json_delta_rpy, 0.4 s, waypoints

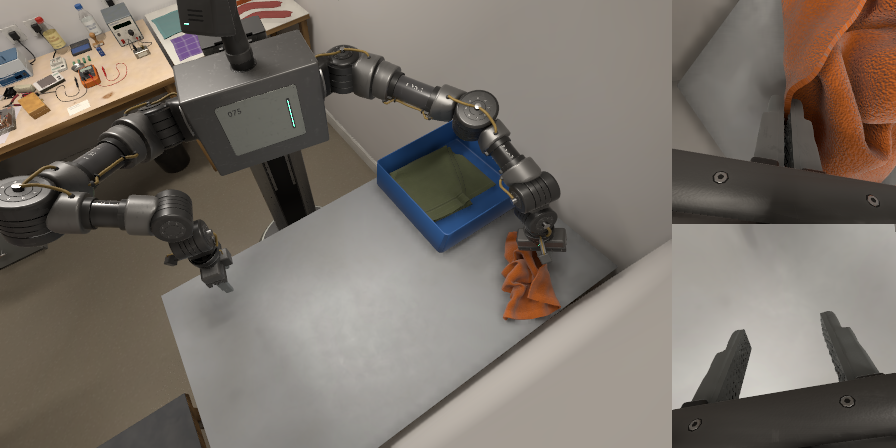R 433 -237 181, 0 0 -100, -100 2 0, 60. L 678 623 70, 32 35 -88, -59 -66 -47, 3. Camera 897 -15 996, -52 11 -85, 35 93 -9

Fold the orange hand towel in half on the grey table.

{"right": {"position": {"x": -0.1, "y": -0.2, "z": 0.0}}, "left": {"position": {"x": -3.3, "y": -6.6, "z": 21.7}, "rotation": {"roll": -1.1, "pitch": -0.5, "yaw": 3.2}, "grip": 0.00}}
